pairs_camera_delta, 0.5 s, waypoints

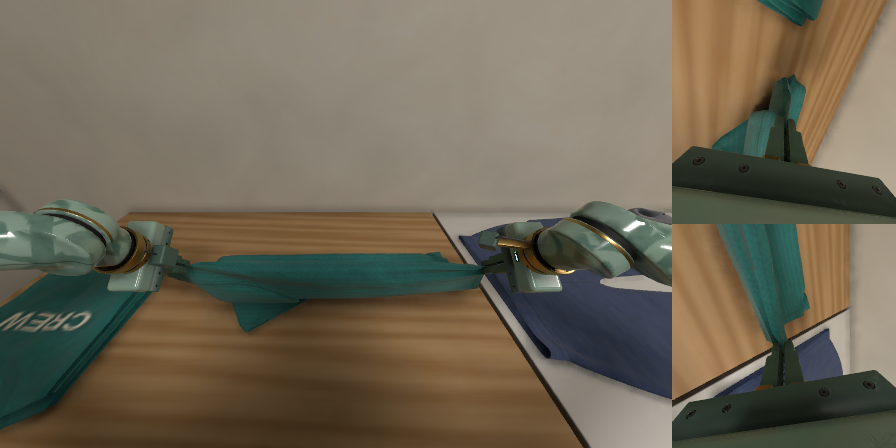R 318 88 473, 0 34 94, 0 -94 34, 4. L -319 86 472, 1 33 94, -1 -94 33, 4. Base. Head 0 34. Camera 476, 0 -83 -56

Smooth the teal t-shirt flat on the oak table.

R: position x=+0 y=+37 z=-6 rotation rx=-1.9 ry=-0.1 rz=+0.1 grip=+1 | L: position x=+0 y=+37 z=-6 rotation rx=-2.0 ry=-0.2 rz=-0.2 grip=-4
